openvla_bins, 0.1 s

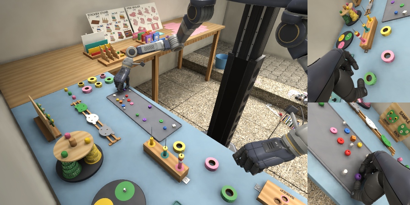R -186 -73 1127, -2 80 60, -52 50 -69, 12, tips 17 28 106, 17 67 108, 7 43 74, -10 40 66, -22 39 59. L 294 199 561, -3 78 62, 99 9 -6, 13, tips 18 -27 107, 17 -67 108, 7 -44 74, -10 -40 66, -21 -39 59. Base. Camera 1444, 0 -79 -62

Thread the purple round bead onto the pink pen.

128 128 128 128 128 128 14 128 128 128 128 128 128 128 128 128 128 128 128 128 128 128 128 128 128 128 128 128 36 128 128 128 128 128 128 128 128 128 128 128 128 128 128 128 128 128 128
